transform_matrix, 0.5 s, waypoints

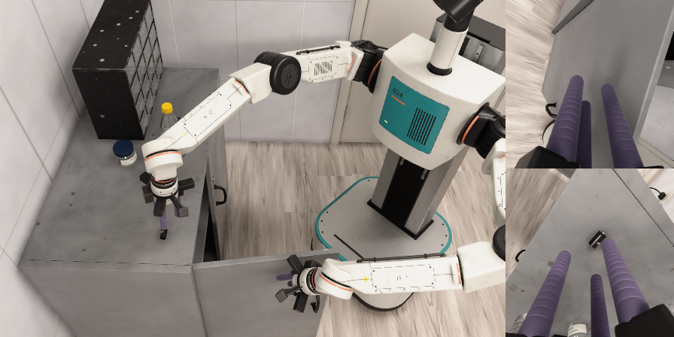R 843 -277 896, 11 -4 -99, 74 67 5, 48. L 695 46 757, 12 -56 -82, -4 -83 56, 29. Camera 1137 406 1930, -43 -48 -76, -74 68 -1
right matrix: -0.668 0.736 0.111 0.843 0.737 0.675 -0.041 -0.277 -0.105 0.054 -0.993 0.896; gripper: 0.048
left matrix: 0.992 -0.037 0.118 0.695 0.035 -0.828 -0.559 0.046 0.118 0.559 -0.821 0.757; gripper: 0.029

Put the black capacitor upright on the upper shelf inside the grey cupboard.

right matrix: -0.685 0.718 0.122 0.848 0.720 0.693 -0.037 -0.274 -0.112 0.062 -0.992 0.892
left matrix: 0.992 -0.037 0.117 0.695 0.035 -0.828 -0.559 0.046 0.118 0.559 -0.821 0.758
